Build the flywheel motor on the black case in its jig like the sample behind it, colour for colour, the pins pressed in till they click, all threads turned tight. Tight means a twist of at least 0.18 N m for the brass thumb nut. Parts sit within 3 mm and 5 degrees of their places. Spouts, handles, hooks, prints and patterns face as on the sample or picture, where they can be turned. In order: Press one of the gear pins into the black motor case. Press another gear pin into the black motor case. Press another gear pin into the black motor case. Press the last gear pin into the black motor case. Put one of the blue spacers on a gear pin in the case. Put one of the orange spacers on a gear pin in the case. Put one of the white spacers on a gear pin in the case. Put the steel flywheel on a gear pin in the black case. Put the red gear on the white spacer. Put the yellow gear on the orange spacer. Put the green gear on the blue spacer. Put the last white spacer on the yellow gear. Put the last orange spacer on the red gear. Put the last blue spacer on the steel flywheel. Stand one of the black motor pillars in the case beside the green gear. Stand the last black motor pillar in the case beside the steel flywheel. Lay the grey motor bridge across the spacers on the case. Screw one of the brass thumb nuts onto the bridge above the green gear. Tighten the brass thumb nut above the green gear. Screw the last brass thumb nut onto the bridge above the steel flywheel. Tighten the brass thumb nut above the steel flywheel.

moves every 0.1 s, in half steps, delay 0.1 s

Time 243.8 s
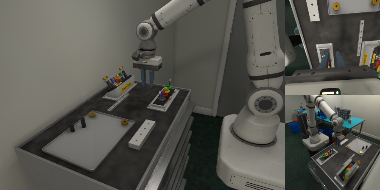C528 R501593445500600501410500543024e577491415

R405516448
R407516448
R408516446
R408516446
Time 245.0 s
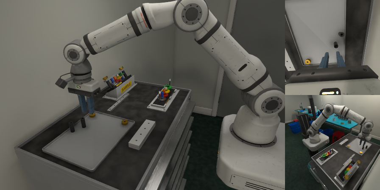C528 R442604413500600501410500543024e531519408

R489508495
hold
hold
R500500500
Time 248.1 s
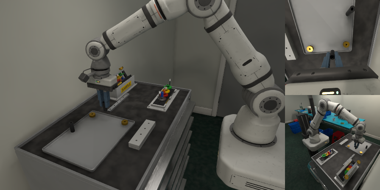C528 R461604428499600500410499543015e543508413

R589482569
R589482569
R589484569
R588484569
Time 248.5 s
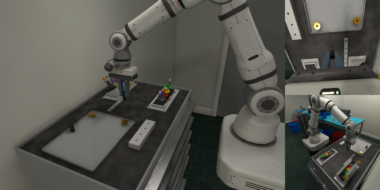C528 R480600442499600500410499543015e557500418

R588482569
R589482569
R589484569
R589484569
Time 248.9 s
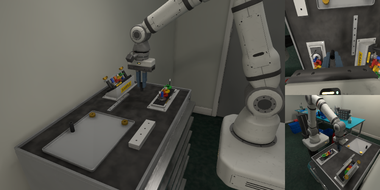C528 R499597457499600500410499543015e571494420

R589482569
R589482569
R588484569
R582490565
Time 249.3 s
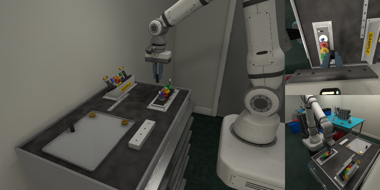C528 R519593471499600500410499543015e582491421

R573494560
R555500544
R534504527
R513504512
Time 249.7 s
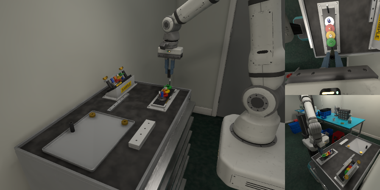C528 R533593482499600500410499543015e588490422

R503502503
hold
hold
hold
R499504502
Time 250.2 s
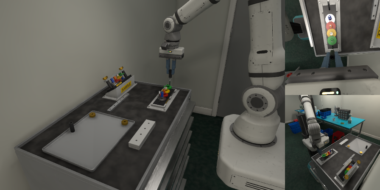C528 R534593483500600501410500543015e588490422

R499506502
R500510500
R500510500
R500510500
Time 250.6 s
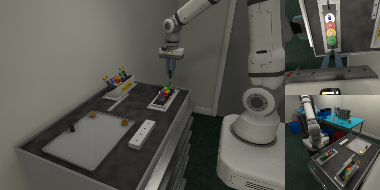C528 R534595483500600500410500543015e588490423

R500510500
R500512500
R500512500
R500510500
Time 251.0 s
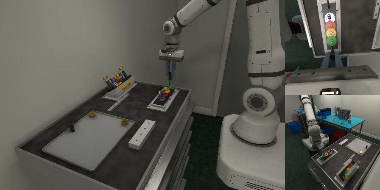C528 R533597483500600500410500543015e587491424

R500510500
R500510500
R500512500
R500512500
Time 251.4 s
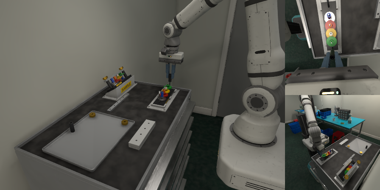C528 R533599483500600500410500543015e586491425

R500510500
R500510500
R500510500
R500510500
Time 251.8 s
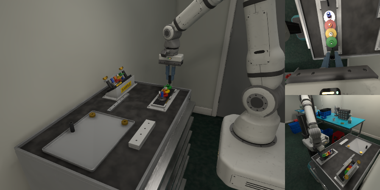C528 R533602483500600500410500543015e585491426

R501510498
R501512498
R500512500
R500512500
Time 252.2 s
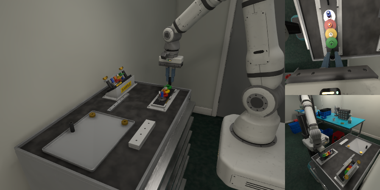C528 R533604483500600501410500543015e584492426

R500510500
R500510500
R500510500
R500510500
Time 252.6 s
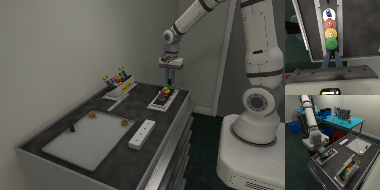C528 R533606483500600500410500543015e583492428

R500510500
R500512500
R500512500
R500508500
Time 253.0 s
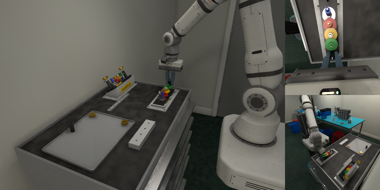C528 R533609483500600500410500543015e582493429

R500504500
R500502500
hold
hold
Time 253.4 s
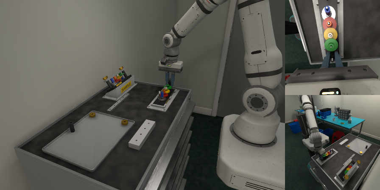C528 R533610483500600500410500543015e581493429

R500500500500500500510
hold
hold
hold
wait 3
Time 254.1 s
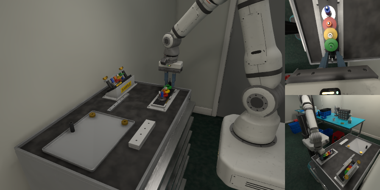C528 R533610483500600500410500543025e581493429

hold
R500482500
R500464500
R501442498
R495432494
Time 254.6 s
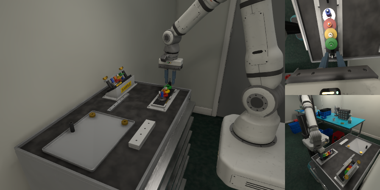C528 R533605483500600500410500543025e583492428

R473446479
R447470461
R425492445
R415502436
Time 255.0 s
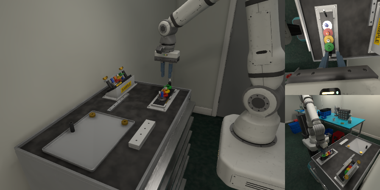C528 R526596477500600501410500543025e585491423

R412508431
R411508431
R409508430
R409508430
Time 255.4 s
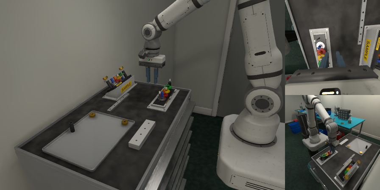C528 R507597463500600501410500543025e577492421

R411510431
R411508431
R411508431
R411508431
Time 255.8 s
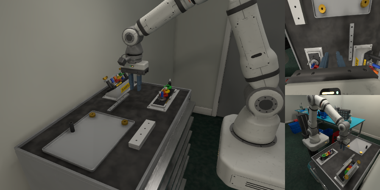C528 R487599448500600501410500543025e566496420

R410508432
R410508432
R411508431
R412508431
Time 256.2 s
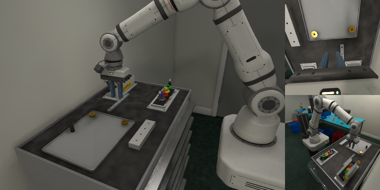C528 R468600434500600501410500543025e552502416

R412508431
R411508431
R411508431
R412510433
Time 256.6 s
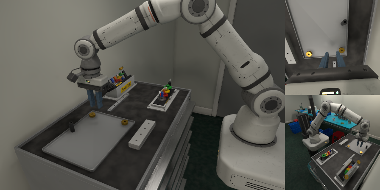C528 R449602419500600501410500543025e538512411

R417512437
R425514443
R448516459
R470514476
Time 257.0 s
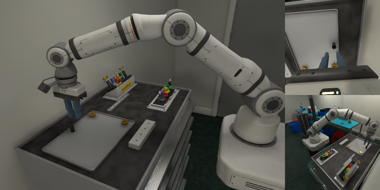C528 R432605407500600501410500543025e524527406

R488506490
R497502497
hold
hold
R502506501
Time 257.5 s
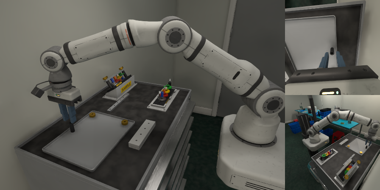C528 R429606404500600500410500543025e521532404

R504516499
R503524499
R502528501
R500524500
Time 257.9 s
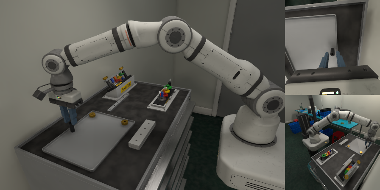C528 R430609404500600500410499543025e520532404

R502516501
R500508500
R500504500
hold
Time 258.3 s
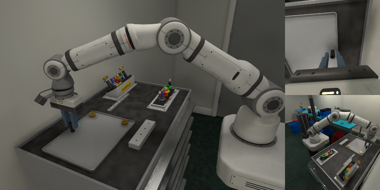C528 R430613404500600500410499543025e520533404

R502500501500502500475
hold
hold
hold
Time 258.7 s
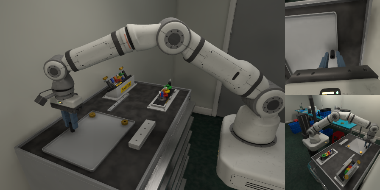C528 R430613405500600500410499544021e520533404

hold
hold
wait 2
R500484500
R506470502
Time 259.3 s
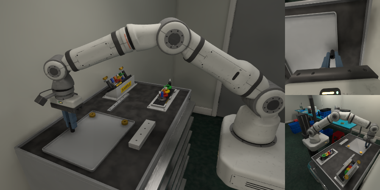C528 R430613405500600500410499544015e520533404

R529460513
R554458527
R576460540
R586470546
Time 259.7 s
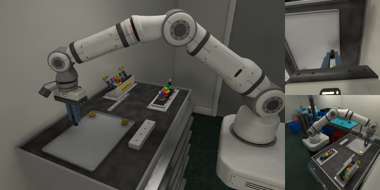C528 R435606407499600500410499544015e526525405

R592478547
R594482548
R594484548
R592484547
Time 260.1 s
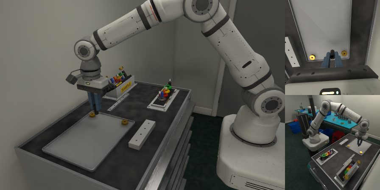C528 R455601417499600500410499544015e541509410

R592482547
R592482547
R592484547
R592484547
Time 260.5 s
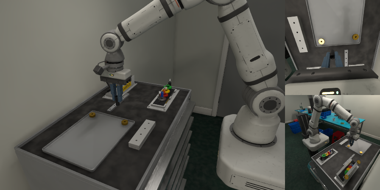C528 R474598427499600500410499544015e557499413

R592484547
R592482547
R592484549
R592486547
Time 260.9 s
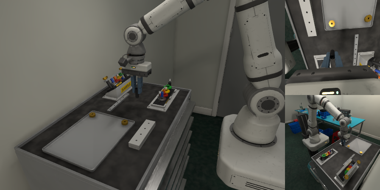C528 R494594437499600500410499544015e573492414

R585490543
R574494538
R552500529
R532504518
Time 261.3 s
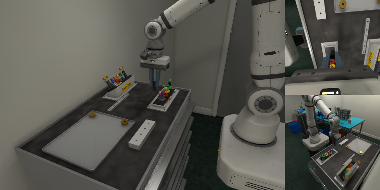C528 R512592446499600500410499544015e587489413

R512504508
R504502501
hold
R500500500
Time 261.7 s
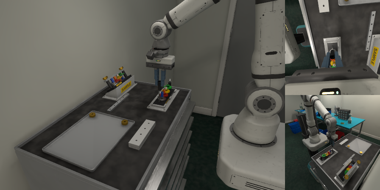C528 R517593448500600500410500544015e589489412

hold
R500504500
R500506500
R500508500
R500510500
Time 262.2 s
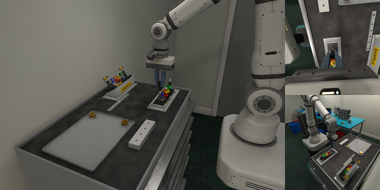C528 R517594448500600500410499544015e589489412

R500512500
R500512500
R500512500
R500510500
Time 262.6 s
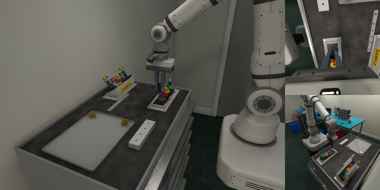C528 R517597448500600500410500544015e588489413

R500510500
R500512500
R500512500
R500510500
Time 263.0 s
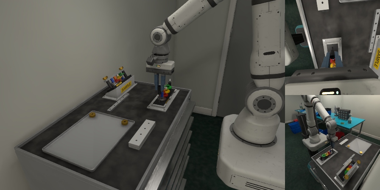C528 R517599448500600500410500544015e586489414

R500510500
R500512500
R500512500
R500510500
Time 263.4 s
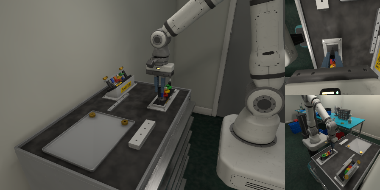C528 R517602448500600500410500544015e585490414

R500510500
R500512500
R500512500
R500510500
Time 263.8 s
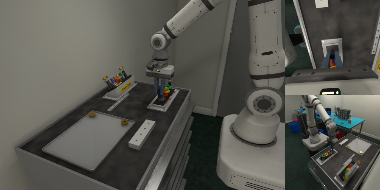C528 R517604448500600500410500544015e583490415

R500510500
R500512500
R500512500
R500510500
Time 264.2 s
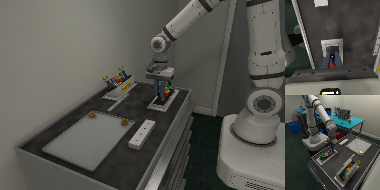C528 R517606448500600500410500544015e582490416

R500510500
R500510500
R500512500
R500510500
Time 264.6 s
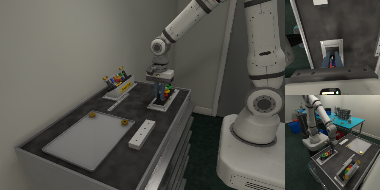C528 R517609448500600500410499544015e581491416

R500508500
R500506500
hold
hold
R500500500
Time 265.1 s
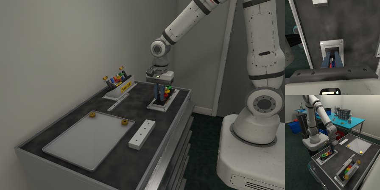C528 R517610448500600500410500544015e579491417

hold
hold
hold
R500500500500500500510
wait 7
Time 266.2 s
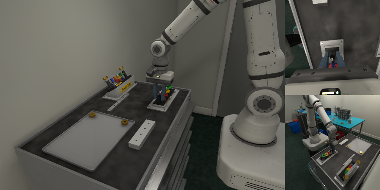C528 R516610448500600500410500544025e580491417

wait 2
R500484500
R502464501
R503440499
R498426499
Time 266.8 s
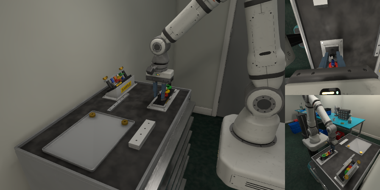C528 R517607448500600500410500544025e582490416

R480440502
R458470508
R429506514
R409530518
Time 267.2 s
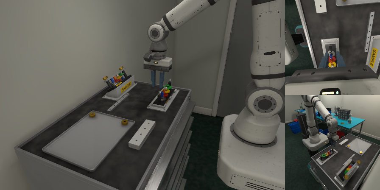C528 R513595449499600501410499544025e585490414

R400542519
R398546519
R398546519
R400546517
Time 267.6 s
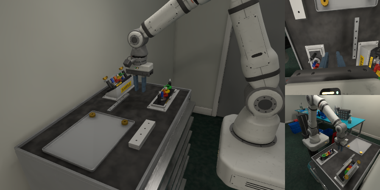C528 R492602453500600500410500544025e565496421

R405546517
R416544516499498502500
R442536511
R467526506
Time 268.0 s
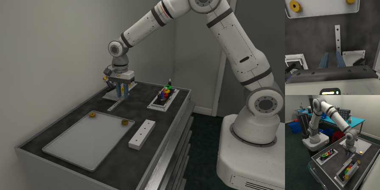C528 R472612457500600500410500544025e547508427

R487512502
hold
hold
hold
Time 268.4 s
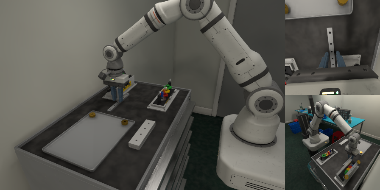C528 R468616458500600500410500543025e543511428

R503506499
R503514497
R503516499
R502512501
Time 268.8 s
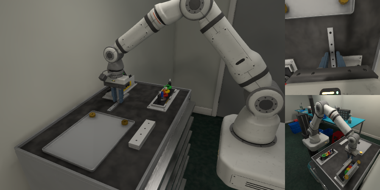C528 R468618457500600500410500543025e543512428

R500508500
hold
hold
R500498500500502500475
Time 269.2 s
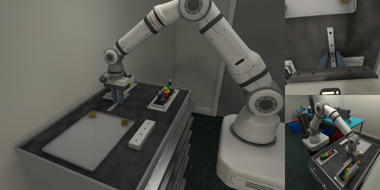C528 R468619457500600500410500543025e542512428

hold
R500500500500500500500
hold
hold
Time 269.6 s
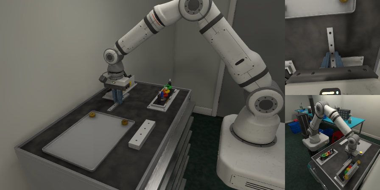C528 R468619457500600500410500544016e542512428

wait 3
R502486501
R504474501
R520464502
R541464504
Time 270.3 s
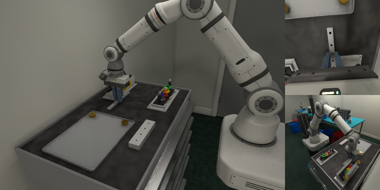C528 R469616457500600500410500544015e543511428

R567462508
R584464511
R595464511
R597464511
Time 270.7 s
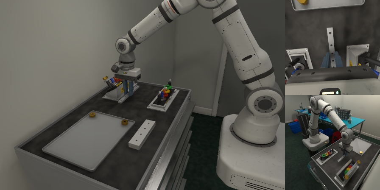C528 R484608459499600500410499544015e554503426

R595464511
R595464512
R596466513
R595470511
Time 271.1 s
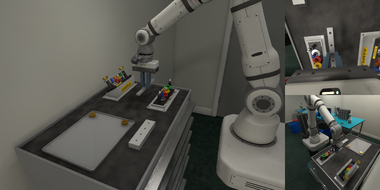C528 R504601461499600500410499544015e571494423

R589476511
R577486509
R555498506
R530508505
